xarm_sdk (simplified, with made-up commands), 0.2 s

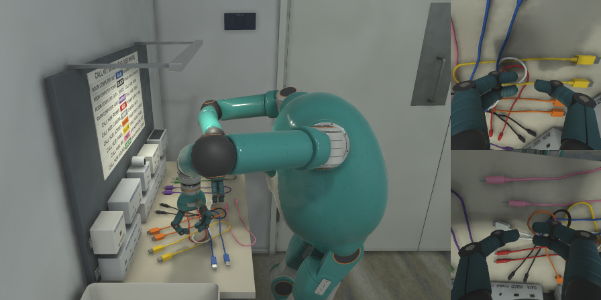R 331 -24 53, -1 -1 -100, -13 99 0, 18, tips 0 -18 129, 12 17 130, -12 17 130. L 401 156 38, 1 0 -100, 85 52 1, 24, tips 0 21 129, 12 -20 131, -12 -20 131. Base. Camera 284 1058 682, 1 -93 -38, -100 -1 -1
right.set_servo_cartesian([330.7, -23.8, 52.8, -179.8, -0.4, -172.3])
right.set_gripper_position(122)
right.move_thumb(0.0, -18.1, 129.4)
right.move_index(11.5, 17.1, 130.1)
right.move_middle(-11.5, 17.1, 130.1)
left.set_servo_cartesian([401.2, 155.7, 37.8, 179.6, 0.1, 121.4])
left.set_gripper_position(160)
left.move_thumb(0.0, 21.1, 129.4)
left.move_index(11.5, -19.7, 130.8)
left.move_middle(-11.5, -19.7, 130.8)
base.move(0.0, 0.0, 0.0)

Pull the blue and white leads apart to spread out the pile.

right.set_servo_cartesian([331.9, -19.7, 48.5, -180.1, -0.3, -172.1])
right.set_gripper_position(121)
right.move_thumb(0.0, -18.2, 129.8)
right.move_index(11.5, 17.2, 129.9)
right.move_middle(-11.5, 17.2, 129.9)
left.set_servo_cartesian([400.7, 155.8, 38.6, 179.5, 0.2, 121.6])
left.set_gripper_position(163)
left.move_thumb(0.0, 21.6, 129.5)
left.move_index(11.5, -19.8, 130.7)
left.move_middle(-11.5, -19.8, 130.7)
base.move(-0.1, 0.0, 0.0)
